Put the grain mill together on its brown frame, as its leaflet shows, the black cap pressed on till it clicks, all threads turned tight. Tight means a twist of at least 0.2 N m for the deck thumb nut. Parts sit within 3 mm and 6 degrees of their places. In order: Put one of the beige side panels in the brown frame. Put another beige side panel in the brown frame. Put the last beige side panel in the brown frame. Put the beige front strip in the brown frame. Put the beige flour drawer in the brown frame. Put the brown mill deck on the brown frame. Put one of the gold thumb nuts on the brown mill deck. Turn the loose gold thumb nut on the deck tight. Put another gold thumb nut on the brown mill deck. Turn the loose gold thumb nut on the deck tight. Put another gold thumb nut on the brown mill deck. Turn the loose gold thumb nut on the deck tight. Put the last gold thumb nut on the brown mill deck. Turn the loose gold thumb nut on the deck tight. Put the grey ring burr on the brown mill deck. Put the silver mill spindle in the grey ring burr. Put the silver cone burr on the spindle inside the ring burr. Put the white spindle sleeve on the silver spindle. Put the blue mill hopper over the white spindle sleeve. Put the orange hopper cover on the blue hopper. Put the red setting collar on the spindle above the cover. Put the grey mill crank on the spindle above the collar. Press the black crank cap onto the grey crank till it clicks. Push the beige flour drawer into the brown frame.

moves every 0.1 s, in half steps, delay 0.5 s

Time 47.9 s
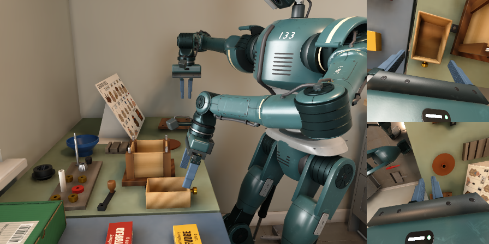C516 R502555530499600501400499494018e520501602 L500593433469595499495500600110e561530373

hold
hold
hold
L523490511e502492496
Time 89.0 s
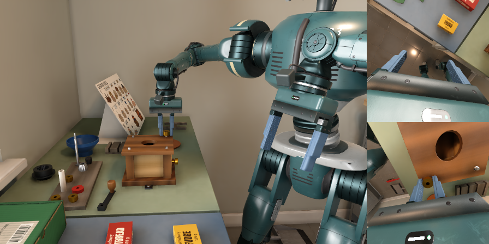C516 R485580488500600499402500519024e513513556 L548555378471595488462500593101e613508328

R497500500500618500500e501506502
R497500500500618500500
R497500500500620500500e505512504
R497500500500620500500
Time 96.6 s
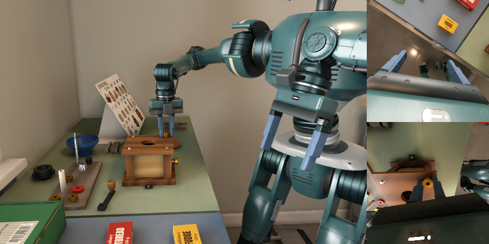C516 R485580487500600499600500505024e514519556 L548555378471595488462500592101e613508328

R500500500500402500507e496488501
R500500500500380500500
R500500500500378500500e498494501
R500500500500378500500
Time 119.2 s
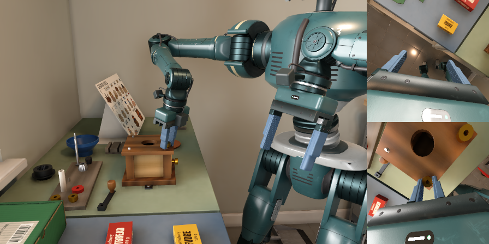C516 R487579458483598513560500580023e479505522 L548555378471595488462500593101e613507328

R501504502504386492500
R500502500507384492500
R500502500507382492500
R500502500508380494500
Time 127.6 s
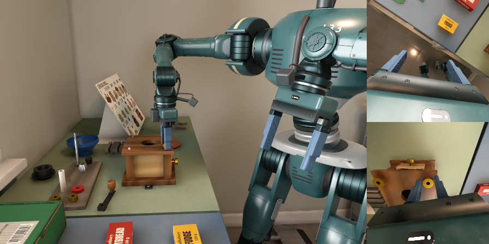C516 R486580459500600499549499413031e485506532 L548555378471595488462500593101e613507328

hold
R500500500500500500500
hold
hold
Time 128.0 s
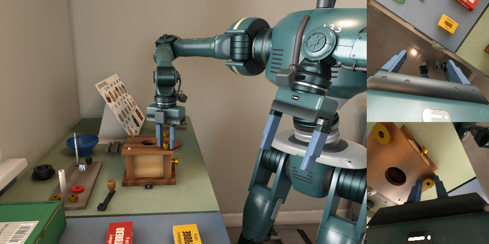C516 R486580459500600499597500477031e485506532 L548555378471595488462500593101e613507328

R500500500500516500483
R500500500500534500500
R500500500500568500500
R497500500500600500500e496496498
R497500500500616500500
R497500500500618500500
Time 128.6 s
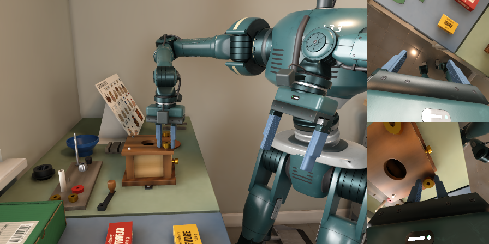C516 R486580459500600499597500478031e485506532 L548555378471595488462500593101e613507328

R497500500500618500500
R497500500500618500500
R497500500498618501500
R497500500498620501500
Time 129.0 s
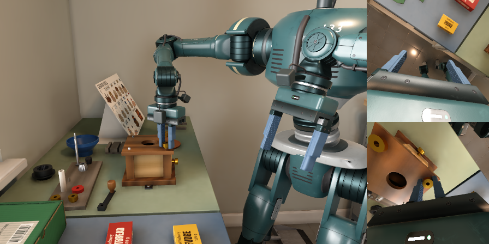C516 R487580459500600499572499431024e485506531 L548555378471595488462500593101e613507328

R498500501500620500500e500494500 Le499500498
R498500501498618501500
R498500501498618501500
R498500501500618500500
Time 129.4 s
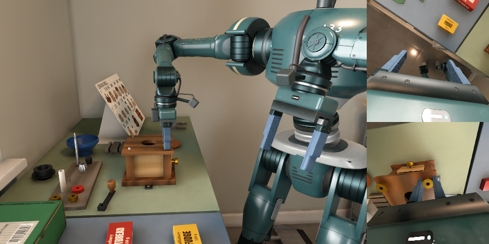C516 R487580459500600500495500400024e485507531 L548555378471595488462500593101e613507328

R498500501500618500500
R498500501498618501500
R498500501500620500500
R498500501500620500500
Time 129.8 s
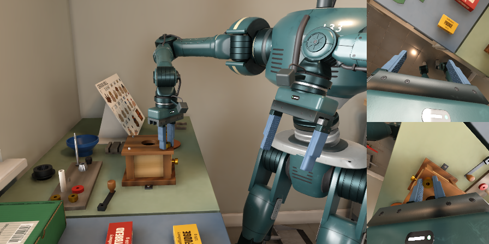C516 R487580458500600499421500439024e485506531 L548555378471595488462500592101e613507328

R498500501500618500500e497496500
R498500501500618500500
R498500501500618500500
R498500501500618500500
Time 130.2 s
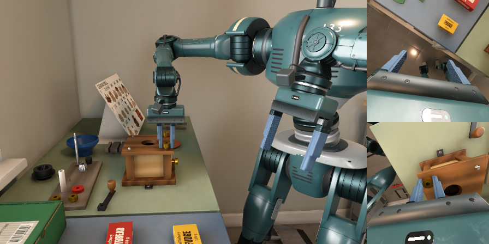C516 R486580458500600499402501521024e485507532 L548555378471595488462500593101e613507328

R498500501500618500500
R498500501500618500500
R500500500500618500500
R500500500500618500500e497496500
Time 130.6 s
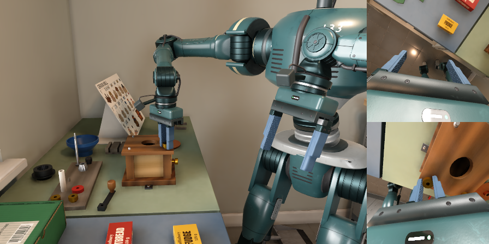C516 R486580458500600499453501588024e485507532 L548555378471595488462500593101e613507328

R500500500500618500500
R500500500500612500500
R500500500500572500500
hold
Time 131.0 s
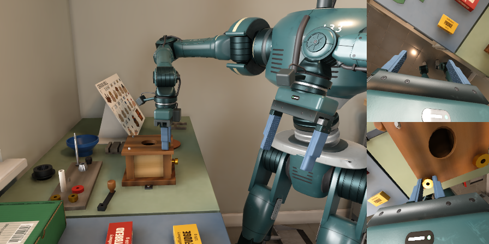C516 R486580459500600499536500593024e485507532 L548555378471595488462500592101e613507328

hold
hold
R497500500500452500510
R497500500500402500507
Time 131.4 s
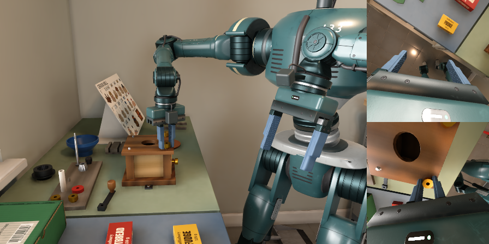C516 R486580459500600499593500538024e485507532 L548555378471595488462500593101e613507328

R500500500500380500500
R501500502500378500500
R501500502500378500500e497494500
R500500500500380500500
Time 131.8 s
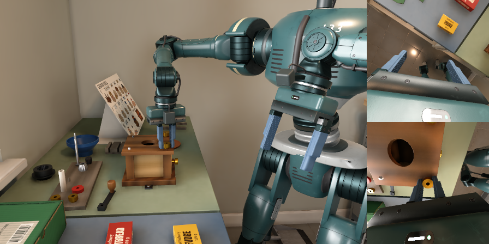C516 R486580459500600499593500537025e485507532 L548555378471595488462500593101e613507328

R500500497500380500500
R500500500500378500500
R500500500500378500500
R500500500500380500500
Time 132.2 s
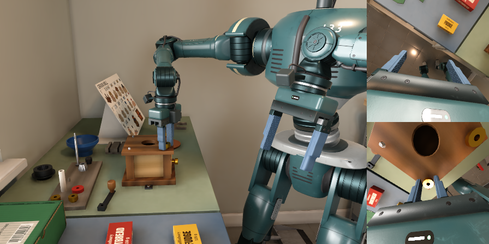C516 R486580459501600500522500598031e485507532 L548555378471595488462500593101e613507328

R500500500500380500500
R500500500500380500500
R500500500500378500500e497494500
R500500500500378500500
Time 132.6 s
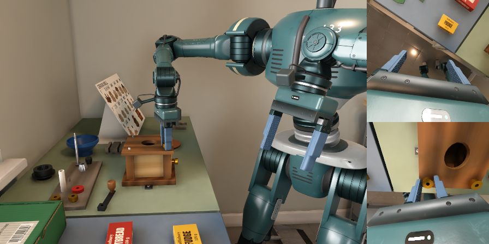C516 R486580459500600499438501579031e485507532 L548555378471595488462500593101e613507328

R500500500500380500500
R500502500500380500500
R500500500500378500500
R500500500500378500500
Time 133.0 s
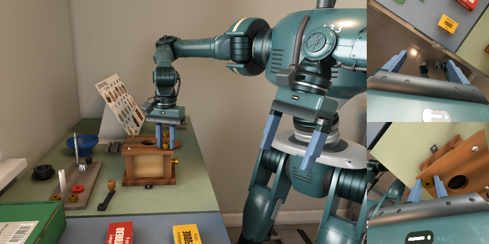C516 R486580459500600499401500513031e485507532 L548555378471595488462500593101e613507328

R500500500500380500500
R500500500500380500500e496494498
R500500500500378500500
R500498500500378500500
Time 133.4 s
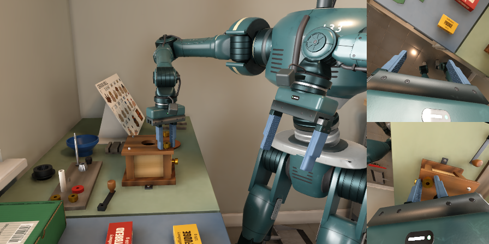C516 R486580459500600499427500431031e485507532 L548555378471595488462500593101e613507328

R501500502501380502500
R500500500501380502500
R499500498500378500500
R500500500502386499500
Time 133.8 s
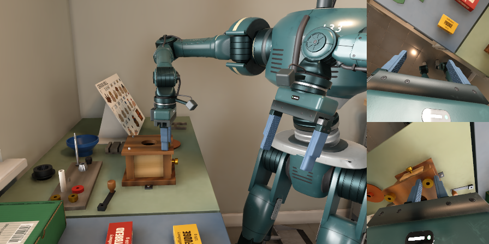C516 R486580459500600499507499400031e485506531 L548555378471595488462500593101e613507328

R500500500502428499500
R500500500500474500500
hold
hold
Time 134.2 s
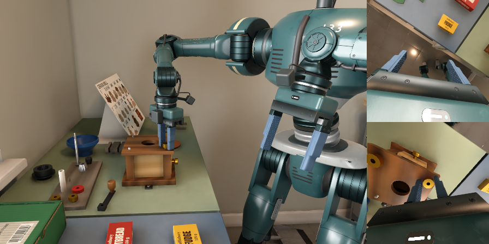C516 R486580459500600499582500442031e485506532 L548555378471595488462500593101e613507328

R500500500500514500484
R500500500500534500500
R500500500500568500500
R497500500500600500500
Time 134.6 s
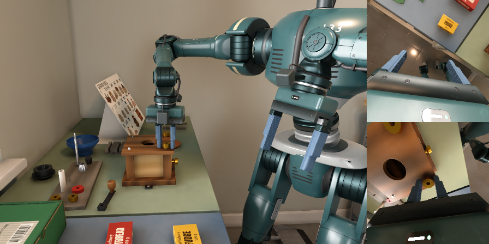C516 R486580459500600499598500482031e485506532 L548555378471595488462500593101e613507328

R498500501500616500500
R498500501500618500500
R498500501500618500490
R497500500500618500500
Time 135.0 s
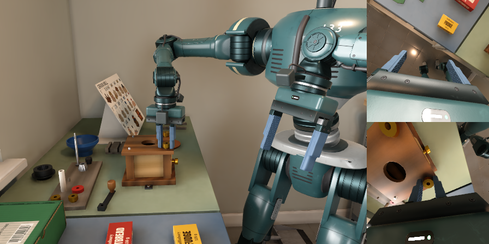C516 R486580459500600499594499465024e485507532 L548555378471595488462500593101e613507328

R497500500500618500500
R498500501500620500500e497494500
R498500501500620500500
R498500501500618500500
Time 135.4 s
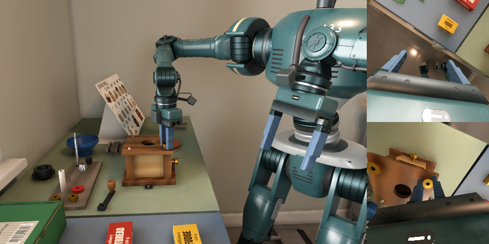C516 R487580459500600499527499404023e485507532 L548555378471595488462500592101e613507328

R498500501500618500500
R498500501500618500500
R498500501500620500500
R498500501498620501500
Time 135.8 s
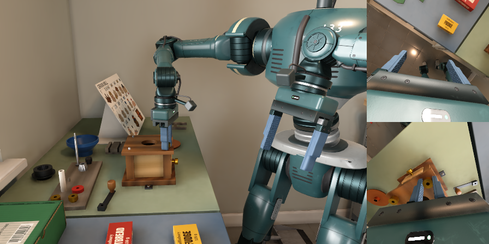C516 R487580459500600499444500417023e485507531 L548555378471595488462500593101e613507328

R498500501498618501500
R498500501500618500500
R498500501500618500500e498496501
R498500501500618500500
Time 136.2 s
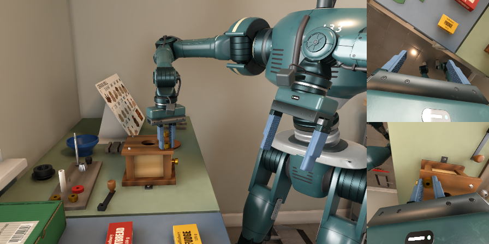C516 R486580458500600499401500489023e485508532 L548555378471595488462500593101e613507328

R498500501500618500500
R498500501500618500500
R498500501500620500500
R498500501500620500500
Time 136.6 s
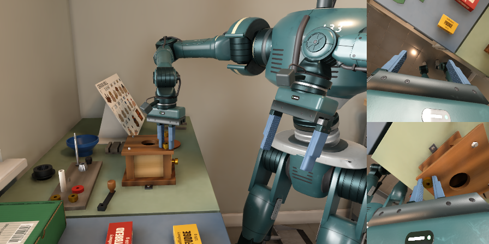C516 R486580459500600499420501560023e485508532 L548555378471595488462500593101e613507328

R498500501500618500500
R498500501500618500500e498494501
R498500501500618500500
R498500501500610500500
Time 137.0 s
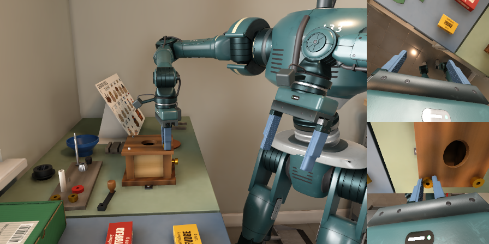C516 R486580459500600499494501600023e485508532 L548555378471595488462500593101e613507328

R498500501500570500500
R498500501500528500500
hold
hold
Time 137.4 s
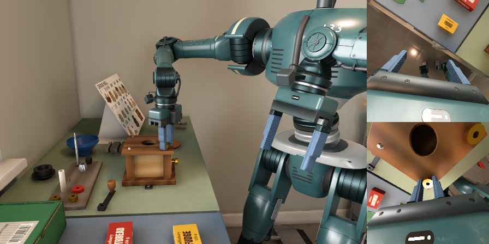C516 R486580459500600499579500561023e485508532 L548555378471595488462500593101e613507328

R498500501500450500510
R498500501500400500508
R498500501500378500500
R500500500500378500500
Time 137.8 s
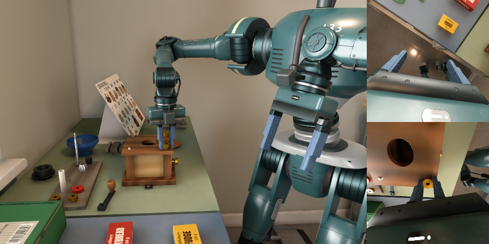C516 R486580459501600499594500533023e485508532 L548555378471595488462500593101e613507328

R502500499500380500500
R500500500500380500500
R500500500500378500500e497494500
R500500500500378500500
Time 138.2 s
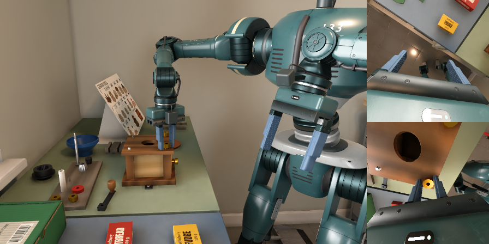C516 R486580459500600499570500571031e485508532 L548555378471595488462500593101e613507328

R500500497500378500500
R500500500500378500500
R500500500500380500500
R500500500500380500500
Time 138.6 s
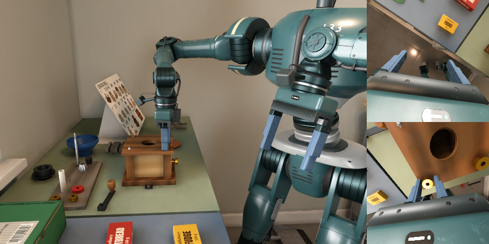C516 R486580459500600500478500598031e485508532 L548555378471595488462500593101e613507328

R500500500500378500500
R500500500500378500500e497494500
R500500500500380500500
R500500500500380500500
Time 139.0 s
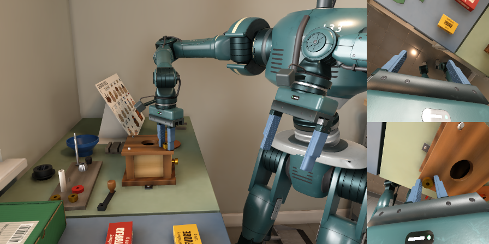C516 R486580459500600499411500545031e485508532 L548555378471595488462500593101e613507328

R500500500500380500500
R500500500500378500500
R500500500500378500500
R500500500501380502500
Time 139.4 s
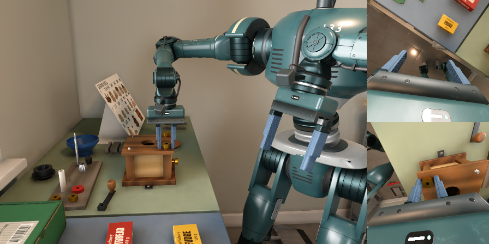C516 R486580459500600499409500459031e485507532 L548555378471595488462500593101e613507328

R500500500501380502500
R500500500502378499500e496494498
R500500500502378499500
R500500500500378500500
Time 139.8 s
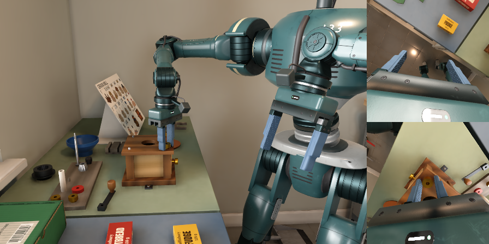C516 R486580459500600499464499407031e485507532 L548555378471595488462500593101e613507328

R500500500500380500500
R498500501500388500500
R500500500500428500500
R500500500500472500500
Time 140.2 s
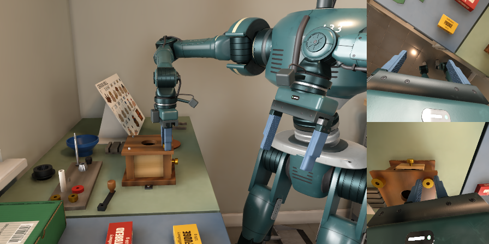C516 R486580459500600499549499413031e485507531 L548555378471595488462500593101e613507328

hold
hold
R500500500500516500484
R500500500500534500500
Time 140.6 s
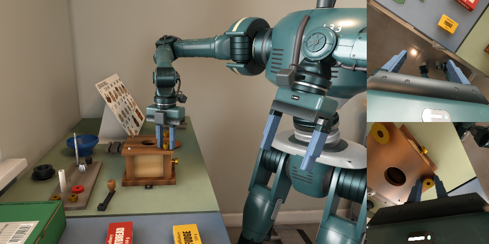C516 R486580459500600499597499477031e485507532 L548555378471595488462500593101e613507328

R500500500500568500500
R497500500500600500500
R497500500500614500500e497496500
R497500500500618500500
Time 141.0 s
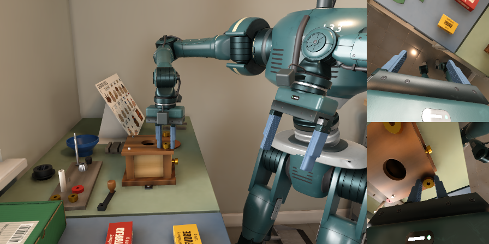C516 R486580459500600499598500481031e485507532 L548555378471595488462500593101e613507328

R497500500500618500500
R497500500500618500500
R497500500500618500500
R496500501500618500500
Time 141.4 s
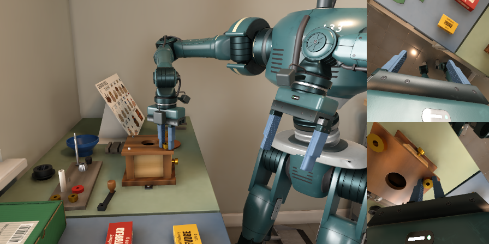C516 R487580459500600499573499432023e485507532 L548555378471595488462500593101e613507328

R496500501500620500500
R497500502500620500500e500496503
R497500502500618500500
R497500502500618500500
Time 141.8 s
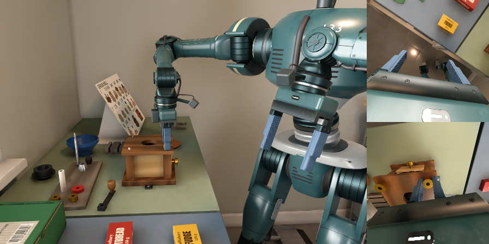C516 R487580459500600499497499400023e485507532 L548555378471595488462500593101e613507328

R497500502500620500500
R497500502500620500500
R498500501500618500500
R498500501498618501500
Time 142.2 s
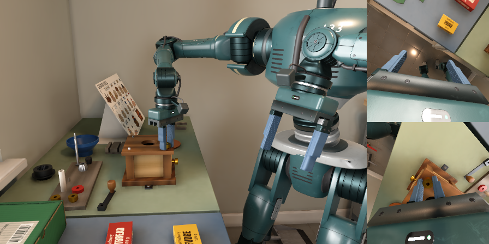C516 R487581458500600499416500446023e485507531 L548555378471595488462500592101e613507328

R498500501498618501500e500494503
R498500501500612500500
R498500501500586500500
R498500501500558500500
